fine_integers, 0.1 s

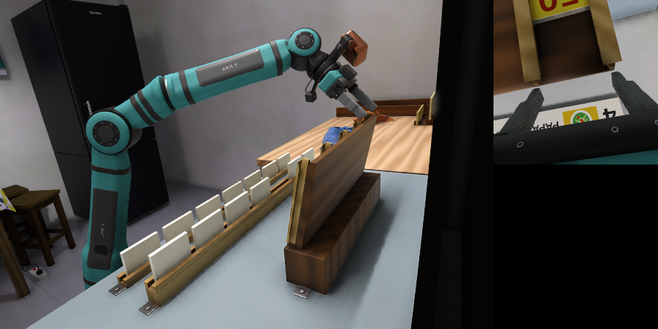R 730 487 258, 70 7 -71, -10 100 0, 95. Camera 980 -239 373, -65 70 -30, 76 65 -11
73030,48738,25808,-1174,23574,493,9549

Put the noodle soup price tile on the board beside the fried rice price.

73041,48757,25802,-1170,23576,489,10149
